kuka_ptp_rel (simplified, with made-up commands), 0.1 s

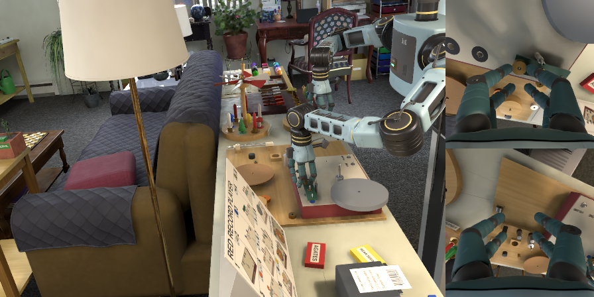R joints 62 64 -73 135 -105 92 138, 341 -199 182, 0 0 -100, -35 94 0, 45, tips 18 -30 131, 19 31 131, -19 30 131, -19 -31 131. L joints 53 42 -68 97 -117 89 157, 470 181 97, 0 0 -100, -29 96 0, 20, tips 18 17 131, 19 -19 131, -19 -15 131, -19 15 131. Torso joints 753. Base. Camera 638 1358 772, 6 -91 -42, -100 -2 -10

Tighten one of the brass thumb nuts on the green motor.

R: GRIP(44.7)
L: PTP_REL {A1 1.02, A2 -0.26, A3 -1.28, A4 -0.26, A5 0.67, A6 -0.49, A7 -10.43}
L: GRIP(2.6)
L: SET_thumb({thumb_x 0.0, thumb_y -3.5, thumb_z -1.2})
L: SET_index({index_x 0.0, index_y 4.7, index_z -2.2})
L: SET_middle({middle_x 0.0, middle_y 4.6, middle_z -2.5})
L: SET_ring({ring_x 0.0, ring_y -4.7, ring_z -2.4})
